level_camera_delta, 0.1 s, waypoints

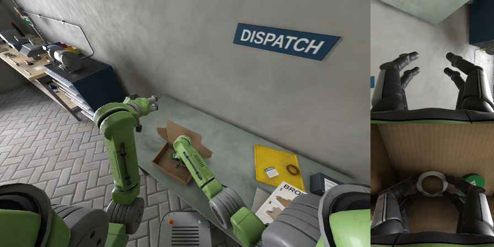R -1 791 337, 4 100 8, -88 0 48, 55, tips 19 -36 146, 18 35 146, -18 30 146, -18 -31 146. L -175 355 427, 0 47 88, -100 0 0, 54, tips 18 35 147, 18 -35 147, -18 -35 147, -18 35 147. Base. Head 0 50. Camera 813, 0 77 64, 100 0 0

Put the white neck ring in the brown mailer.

R500506499500500500504t500498500i500503500m500504500r500498500 L500500501499500500499t500500500i500500500m500500500r500501500 B500500501 E503500
